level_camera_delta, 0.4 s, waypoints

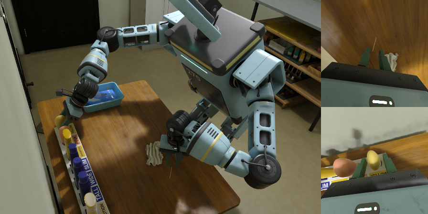R -377 833 881, -57 77 -28, -44 0 90, 47. L 109 831 697, -1 100 -1, -99 0 16, 26. Base. Camera 1598, 5 62 78, 100 -7 0

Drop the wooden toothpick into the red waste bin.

R509481505500500499500 L500510501 B501501501
